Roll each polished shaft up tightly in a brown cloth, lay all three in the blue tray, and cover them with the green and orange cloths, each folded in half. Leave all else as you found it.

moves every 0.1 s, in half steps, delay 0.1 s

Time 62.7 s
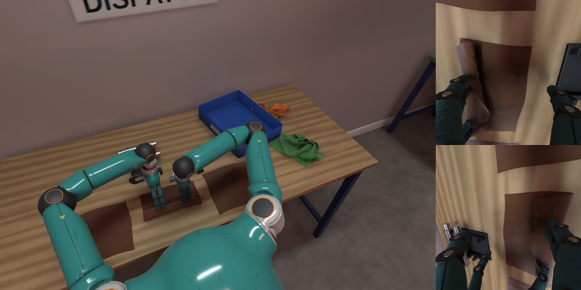C547 R465724411483590540535544417126t500424645i512574646m488574647e537674430 L442733404500600500461500592126t500575645i512426647m488426646e391667349

hold
hold
hold
hold
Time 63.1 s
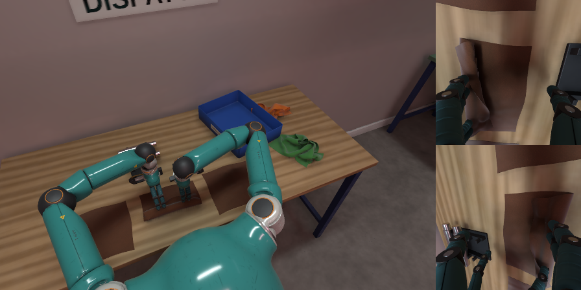C547 R465724411483590540535544417126t500424645i512574646m488574647e537674430 L442733404500600500461500592126t500575645i512426647m488426646e391667349

L500498497502500501500
L501496496504500501500
R500502500 L501496496506500502500
L501496496506500502500
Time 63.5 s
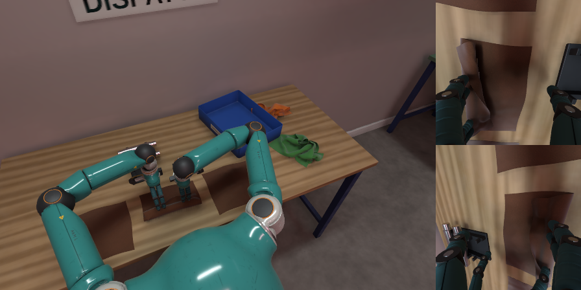C547 R465725411483590540535544417126t500424645i512574646m488574647e537674430 L442733404499600503461497592126t500575645i512426647m488426646e390666348

L501494496506500502500
L502494494507500504500
R500502500 L502494494507500504500
L501494493507500504500
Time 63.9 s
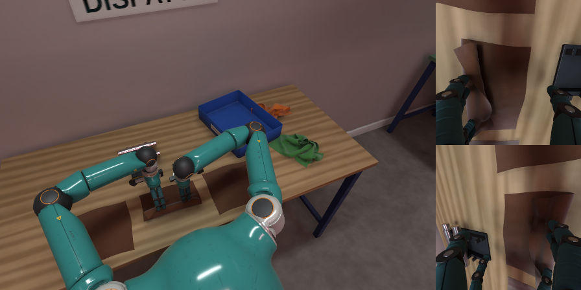C547 R465725411483590540535544417126t500424645i512574646m488574647e537675430 L442731402497600508461492592126t500575645i512426647m488426646e389664347

L501494493507500504500
L502494491509500502500
L502496491509500502500
L502496491509500505500e497482492
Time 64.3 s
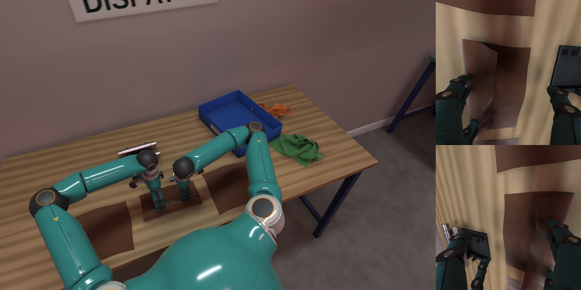C547 R465725411483590540535544417126t500424645i512574646m488574647e537675430 L442730401495599513461486591126t500575645i512426647m488426646e388663346

L502496489509500505500
L502494489510500504500
L502496489510500504500
L502496489512500505500
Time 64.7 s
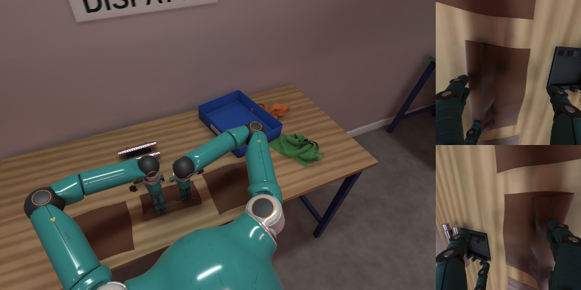C547 R465725411483590540535544417126t500424645i512574646m488574647e537675430 L443729399491597521462477590126t500575645i512426647m488426646e387660344

L502496489512500505500
L501496487512500505500
L501498487512500505500
L499498486510500504500
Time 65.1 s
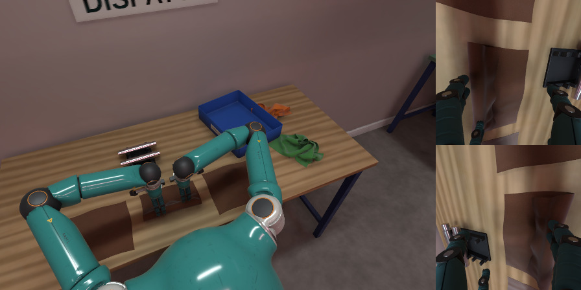C547 R465725411483590540535544417126t500424645i512574646m488574647e537675430 L443728396488595529463469587126t500575645i512426647m488426646e386658343

L498500487509500505500
L496500489510500506500
L496502489512500505500
L493502486512500505500
